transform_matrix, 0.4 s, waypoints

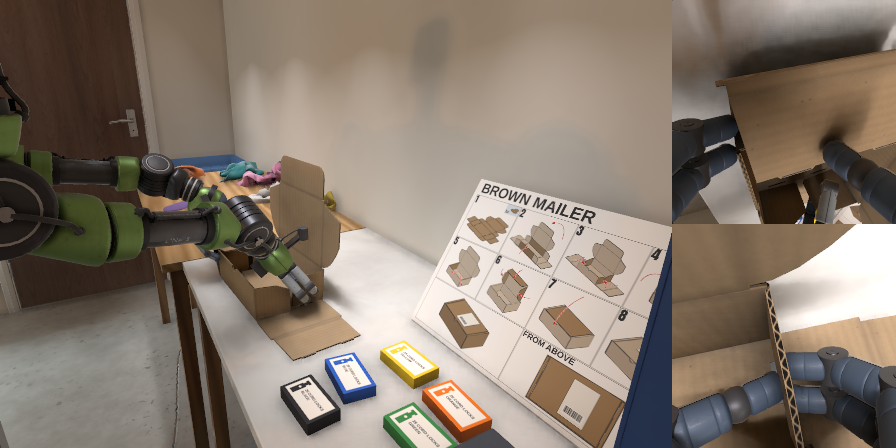R 507 -96 805, 55 -18 -81, -17 -98 11, 0, tips 0 -7 127, 12 6 130, -12 7 130. L 422 125 855, 26 -43 -86, 94 -11 34, 55, tips 0 34 140, 12 -38 143, -12 -38 146. Base. Camera 139 -773 1222, 51 80 -32, 84 -54 -1
right matrix: 0.816 -0.170 0.553 0.507 -0.080 -0.980 -0.184 -0.096 0.573 0.106 -0.813 0.805; gripper: 0.000; thumb: 0.000 -0.007 0.127; index: 0.012 0.006 0.130; middle: -0.012 0.007 0.130
left matrix: 0.240 0.935 0.260 0.422 0.896 -0.110 -0.430 0.125 -0.374 0.336 -0.865 0.855; gripper: 0.055; thumb: 0.000 0.034 0.140; index: 0.012 -0.038 0.143; middle: -0.012 -0.038 0.146
base: 0.000 0.000 0.000

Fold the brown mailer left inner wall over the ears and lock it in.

right matrix: 0.818 -0.168 0.550 0.506 -0.079 -0.980 -0.183 -0.097 0.570 0.106 -0.815 0.803; thumb: 0.000 0.005 0.119; index: 0.012 -0.006 0.122; middle: -0.012 -0.007 0.121
left matrix: 0.237 0.941 0.243 0.423 0.896 -0.115 -0.429 0.123 -0.376 0.320 -0.870 0.850; gripper: 0.062; thumb: 0.000 0.039 0.140; index: 0.012 -0.038 0.142; middle: -0.012 -0.040 0.145
